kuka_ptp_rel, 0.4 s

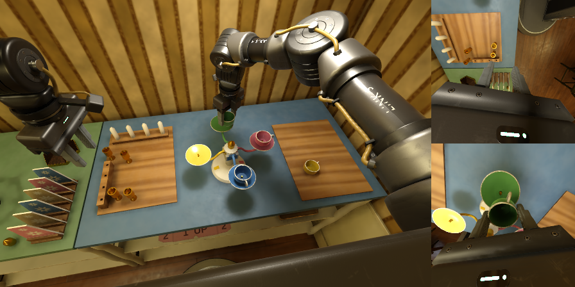R joints 93 4 -123 54 -65 21 -71, 647 -142 968, 0 0 -100, 58 -82 0, 58. L joints 134 32 -126 131 -59 21 -100, 411 234 1163, 0 0 -100, -97 24 0, 38. Torso joints 841. Base. Camera 123 -12 1528, 59 -9 -80, -16 -99 0

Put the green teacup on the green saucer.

R: PTP_REL {A1 -3.39, A2 -6.41, A3 -5.30, A4 -13.50, A5 1.41, A6 6.77, A7 -4.05}
R: GRIP(48.1)
L: PTP_REL {A1 0.07, A2 -0.29, A3 0.19, A4 0.18, A5 0.05, A6 0.03, A7 0.47}
